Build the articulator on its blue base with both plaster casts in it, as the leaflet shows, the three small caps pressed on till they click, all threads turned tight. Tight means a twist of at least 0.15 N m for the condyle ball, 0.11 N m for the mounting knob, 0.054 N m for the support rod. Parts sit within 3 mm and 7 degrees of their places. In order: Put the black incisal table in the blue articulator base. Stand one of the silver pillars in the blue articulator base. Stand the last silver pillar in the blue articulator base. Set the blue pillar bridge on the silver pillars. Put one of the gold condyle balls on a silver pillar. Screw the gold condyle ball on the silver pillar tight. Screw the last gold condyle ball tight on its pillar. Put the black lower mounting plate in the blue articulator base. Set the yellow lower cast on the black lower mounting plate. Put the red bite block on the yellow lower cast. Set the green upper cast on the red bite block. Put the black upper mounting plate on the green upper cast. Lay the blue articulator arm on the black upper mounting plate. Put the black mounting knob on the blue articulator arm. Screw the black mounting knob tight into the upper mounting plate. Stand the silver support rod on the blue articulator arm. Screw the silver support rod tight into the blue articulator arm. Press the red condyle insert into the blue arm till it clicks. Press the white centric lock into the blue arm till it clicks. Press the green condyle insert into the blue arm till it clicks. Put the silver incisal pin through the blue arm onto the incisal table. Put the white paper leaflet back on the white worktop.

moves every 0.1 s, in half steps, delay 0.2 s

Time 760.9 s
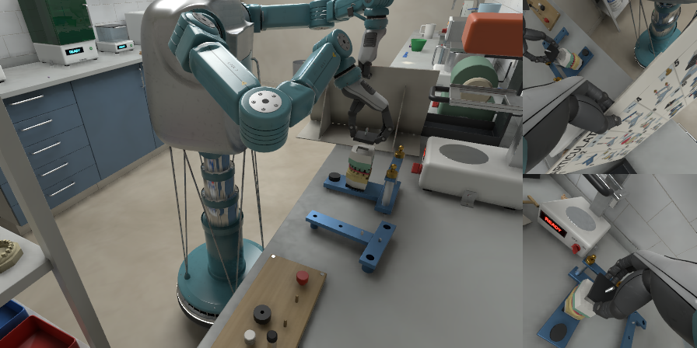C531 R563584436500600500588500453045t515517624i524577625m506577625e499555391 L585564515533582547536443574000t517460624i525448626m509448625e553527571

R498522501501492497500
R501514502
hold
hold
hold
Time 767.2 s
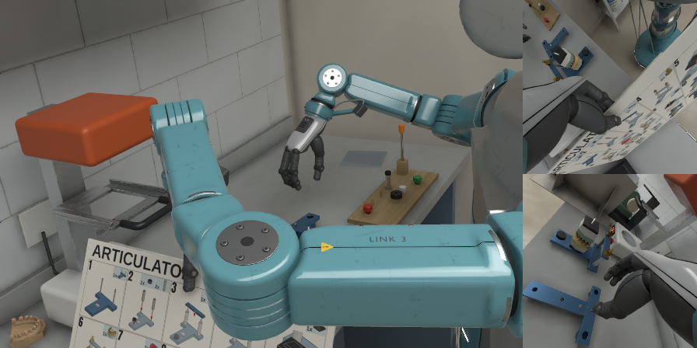C522 R512639561500600499423499437045t515517624i524577625m507576625e592609555 L466613433463582456457443429000t517460624i525448626m509448625e492575374

R502570499502480499500
R499550498501488502500
R499526498
R500508500
hold
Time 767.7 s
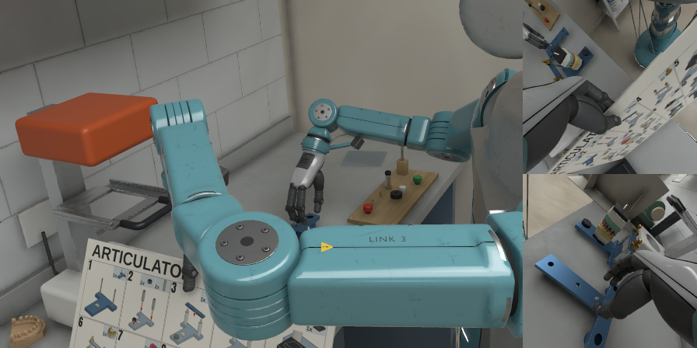C522 R512655561499600500434499424045t515517624i524577625m507576625e589614552 L466613433463582456457443429000t517460624i525448626m509448625e492575374

hold
R502520499500500497500
R503540500500502497500
R501546502
R500540500
R500524500
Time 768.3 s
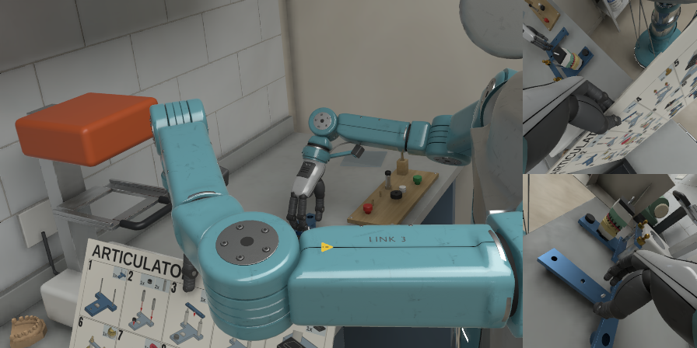C522 R512662561501600500434500425045t515517624i524577625m507576625e588616551 L466613433463582456457443429000t517460624i525448626m509448625e492575374

hold
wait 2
R500500500t500506500i500494500m500495501
Rt500511500i500489500m500490500
Rt500512500i500488500m500488500
Rt500502499i500499499m500499499
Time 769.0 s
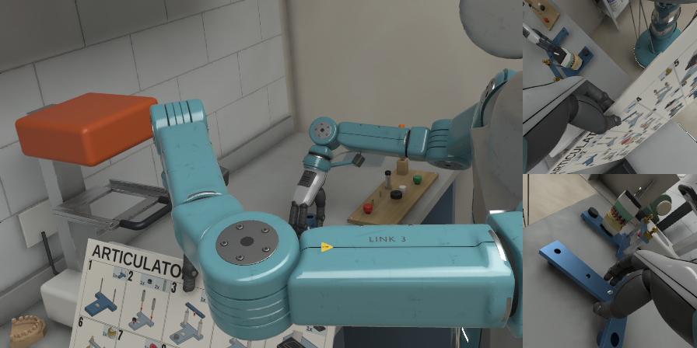C522 R512665561501600500434500425039t515520624i524573626m507574625e588617550 L466613433463582456457443429000t517460624i525448626m509448625e492575374

Rt501509497i499497498m500498498
Rt502519494i499493497m499494496
Rt502522494i499490498m499491497
Rt502521494i499489498m499489497
R499486498
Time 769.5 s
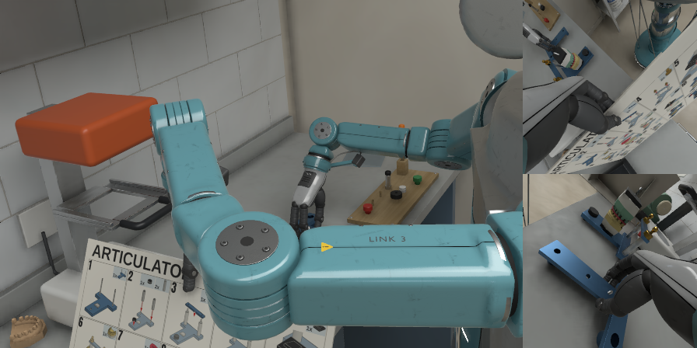C522 R512665561501600500434500425029t515526624i524569625m506570624e588618550 L466613434463582456457443429000t517460624i525448626m509448625e492575374

R499466498i498488497
R500438500500498500500
R500412500
R500396500500496500500
R500392500 Lt501474488i496510496m496513492
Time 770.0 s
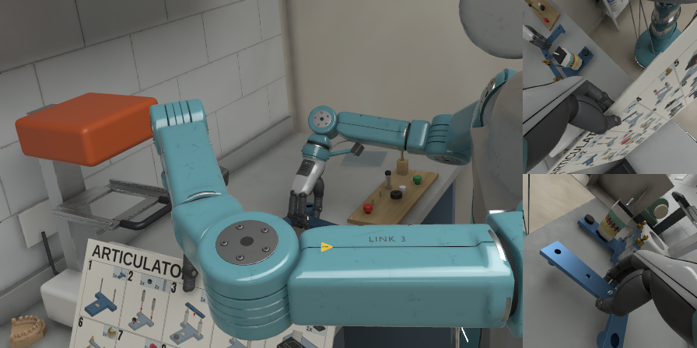C522 R512653561501600500434500425028t515525624i523569625m506569625e588613552 L466613433463582456457443429000t517460624i525448626m509448625e492575374

R500390500500496500500
R500388500500496500500
R492396486
R477410465500496500500 Li497512495
R461438439e461476501
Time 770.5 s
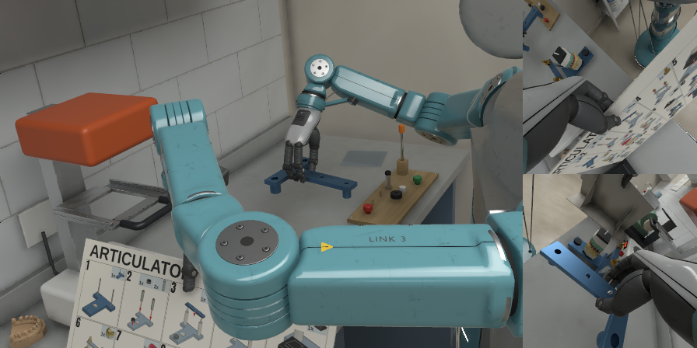C522 R511624560500600501437501422028t515525624i523569625m506569625e583603556 L466613433463582456457443430000t517460624i524447626m509449625e492575374

R450470420499496498500e464490494
R445492409 Li496510496
R440500405498496501500t501521494i499489497
R440500405
R442500406498496501500
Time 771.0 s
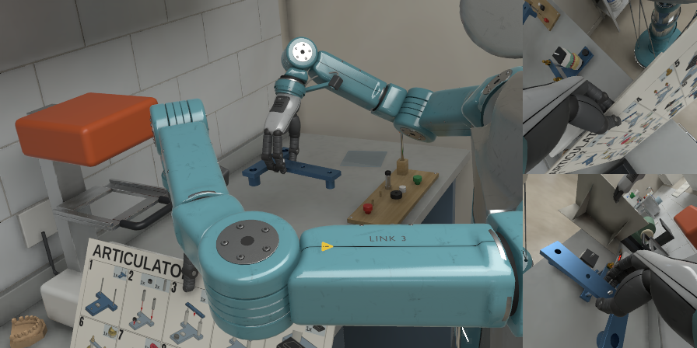C522 R499616539501600501440501420028t515525624i523569625m506569625e571602553 L466613434463582456457443430000t517461624i524448626m509449625e492575375

R446508411500496500500 Li497512495
R451522422500496500500
R465536444
R484544474500498503500 Li497511496
R498536494
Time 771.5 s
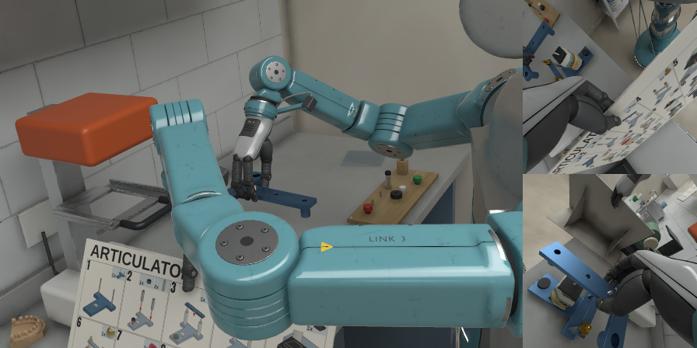C522 R486620517502600501442501418028t515525624i523569625m506569625e557606545 L465613433463582456457443429000t517461624i525448626m509449625e492575375

R503518500
hold
Li496509496
hold
R503504500499500498500
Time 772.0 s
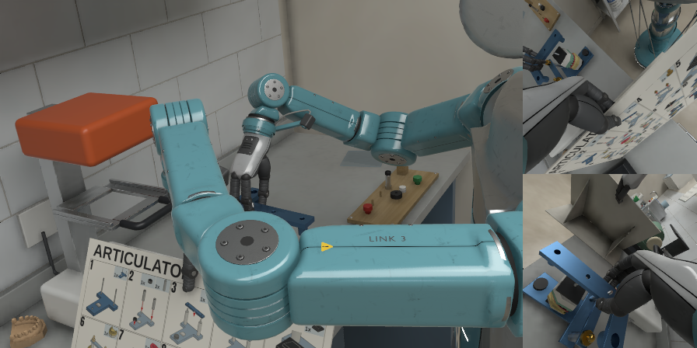C522 R485625516500600500443501418028t515525624i523569625m506569625e559609544 L466613433463582456457443429000t517461624i525448626m509449625e492575374

R502514499496500498500 Li497511495
R503520498496502498500
R503520498
R502516499
hold
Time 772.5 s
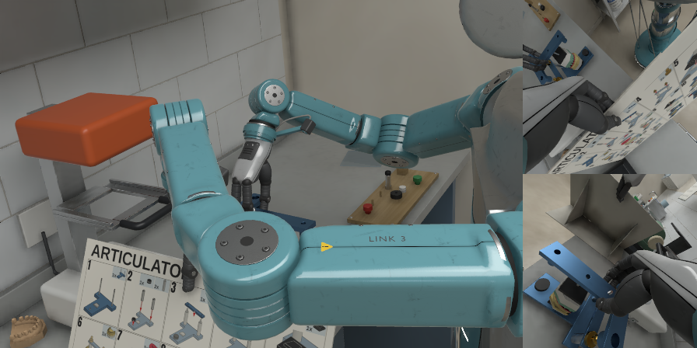C522 R486629516502600498442500419028t515525624i523569625m506569625e560611544 L465613433463582456457443429000t517461624i525448625m509449625e492575374

hold
hold
R500502500499500498500
R500504500
R500508500
R502512499
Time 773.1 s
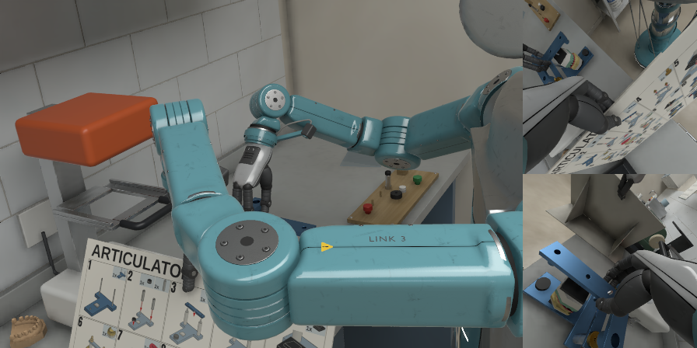C522 R486631516502600498442500419028t515525624i523569625m506569625e560612544 L466613433463582456457443429000t517461624i525448626m509449625e492575374

R502518499
R501520502
R501520502
R500516500t500521494m500490497
hold
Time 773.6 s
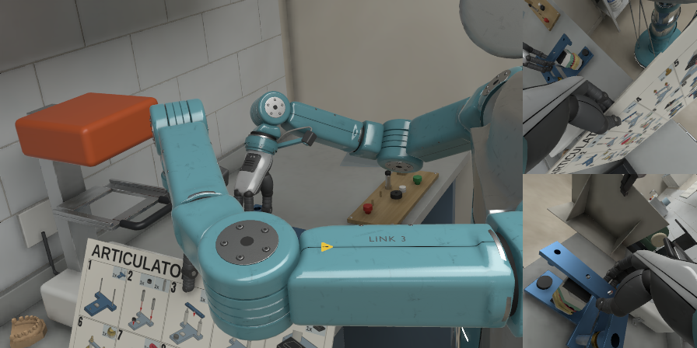C522 R486635516502600498442500419028t515525624i523569625m506569625e562614543 L465613433463582456457443429000t517461624i525448625m509449625e492575374

hold
hold
R500502500t501516496i499492498m500493498 L500500500t501480491i498507497m497510494
Rt500506499i500497499m500497499 Lt500493498i499503499m499503499
Rt500499500i500501500m500501500 Lt500501500i500499500m500499500
Rt500499500i500501500m500501500 Lt500501500i500499500m500499500
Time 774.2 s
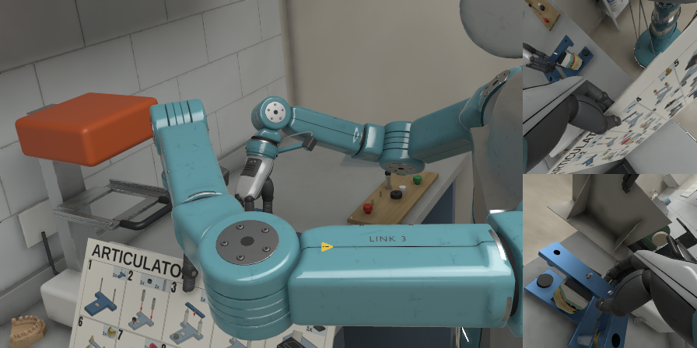C522 R486637516502600498442500419029t514525624i523569625m506569625e562614543 L466613433463582456457443429000t517461624i525448626m508448625e492575374

Rt500499500i500502500m500502500 Lt500501500i500498500m500498500
Rt500498500i500502500m500502500 Lt500502500i500498500
Rt500494500i500506500m500506500 Lt500505499i501492500m500493499
R500500500 Lt499510500i500488500m500486499
Rt501496500 Lt499515500i499487500m498480499
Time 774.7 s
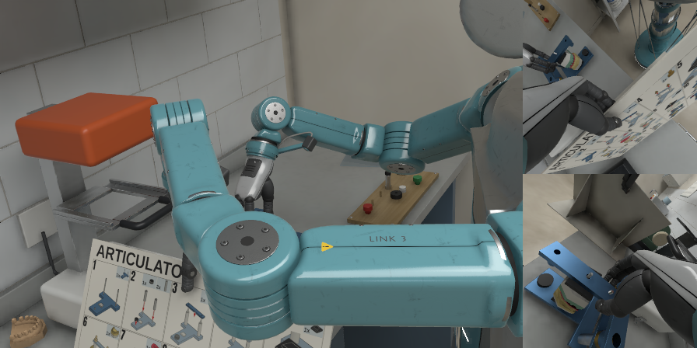C522 R486637516502600498442500419037t514521624i524573625m506573625e562614543 L466613433463582456457443430007t517465624i525443626m509444625e492575374

Li498489500
Lt499506500m498495500
Lm499501501
R500498500 L501498502
R500482500 L506482508
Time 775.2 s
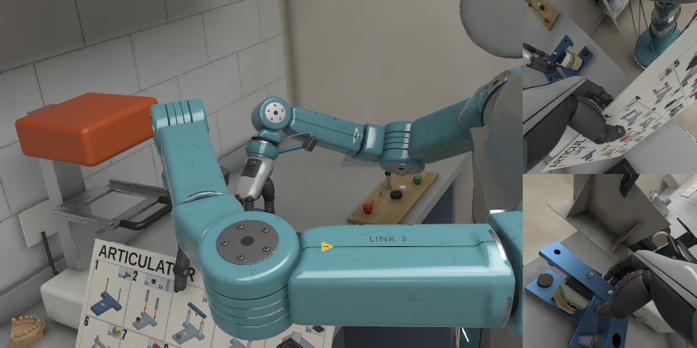C522 R486637516502600498442500419044t515517624i524576625m506577625e562614543 L466613433463582456457443430037t515479624i524428626m506426625e492575374

R500464500 L510464517m500501500
R500448500 L515446524e506452523
R500442500 L516436523e511432519
R500446500 L510438515e510438515
R500458500 L503452505e510458507
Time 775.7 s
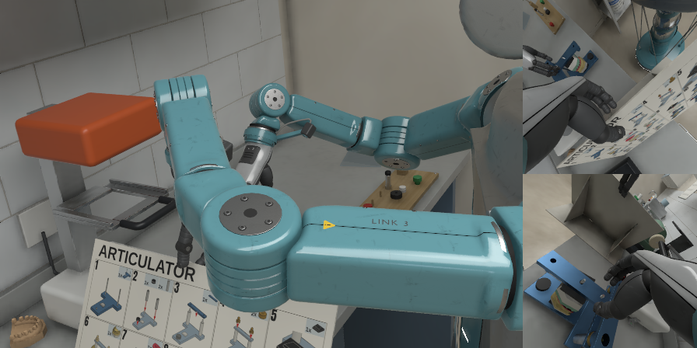C522 R486627516502600498442500419044t515517624i524577625m506577625e559610544 L468602438463582456457443430036t515479624i524428626m506428625e493566379

R500480500 L501478502
L498492501
hold
hold
hold
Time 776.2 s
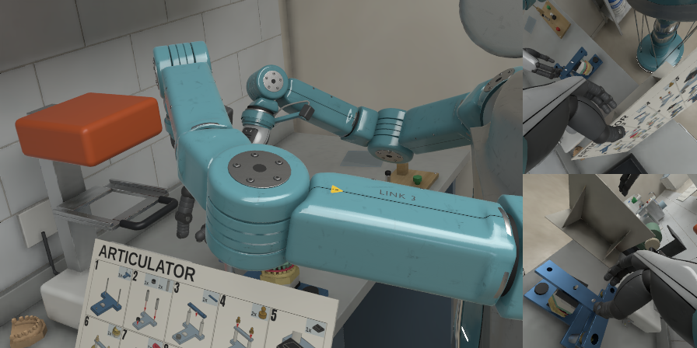C522 R486621516502600498442500419044t515517624i524577625m506577625e558607544 L469595439463582456457443430036t515479624i524428626m506428625e494560380

B493497503
B480490507
B467484511
B458479515
B452476518
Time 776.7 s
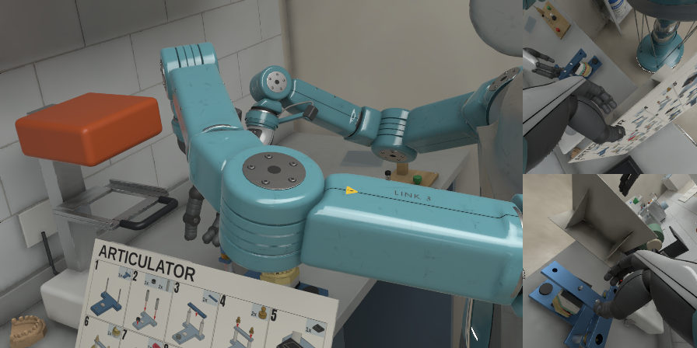C522 R492622515503600498444500417044t515517624i524577625m506577625e564607545 L476596438464582456459443429036t515479624i524428626m506428625e504560380

B449475519
B451476518
B457478515
R497500500 B466483512
B478489508
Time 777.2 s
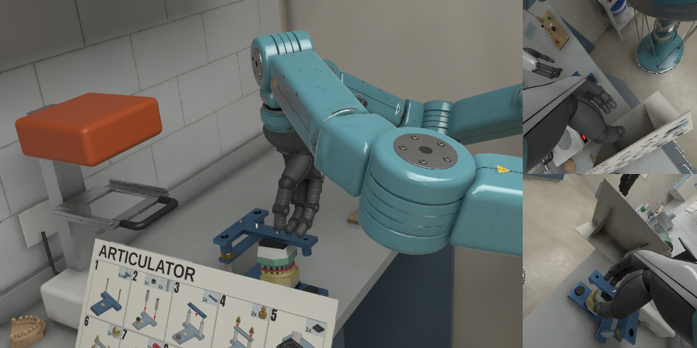C522 R517621516502600498449500414044t515517624i524577625m506577625e585607550 L506595437467582453464443426036t515479624i524428626m506428625e536560381

B491496504
hold
hold
hold
hold
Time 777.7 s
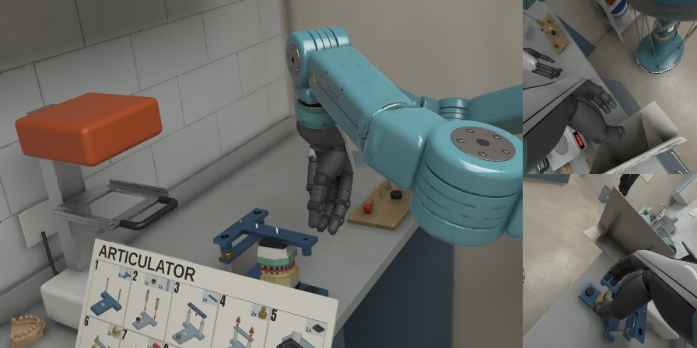C522 R520621515503600498451500413044t515517624i524577625m506577625e589607551 L511596437468582453465443425036t515479624i524428626m506428625e543560382

hold
hold
hold
hold
hold
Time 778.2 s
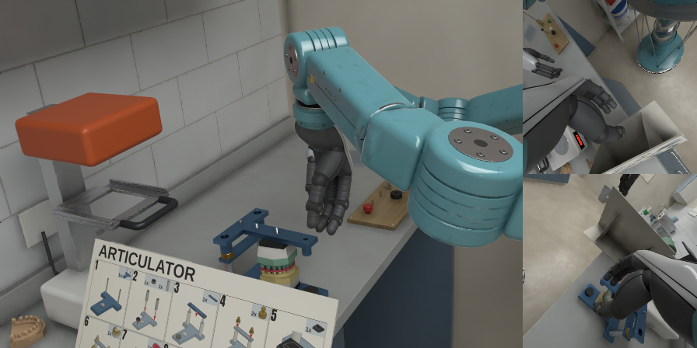C522 R521621516503600498451500413044t515517624i524577625m506577625e589607551 L512596437468582453465443426036t515479624i524428626m506428625e543560382

L501504502
L505518507500502500500
L511538512500504500500
L518556519500506497500e491546509
L526574526502508496500e491566509
L538588532505508497500e493576507
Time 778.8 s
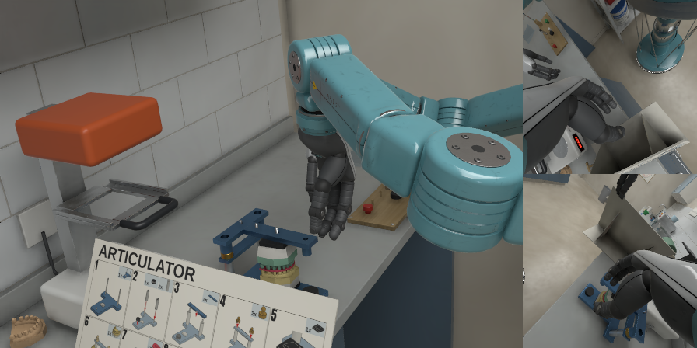C522 R521621516503600498451500413044t515517624i524577625m506577625e589607551 L513601439467582453464443426036t515479624i524428626m506428625e542566382

L551594537508510497500e497584507
L563598543512510496500e505596507
L575596547517510496500e512604506
L585590547523508494500e521608505
L593580547526506491500e530610503
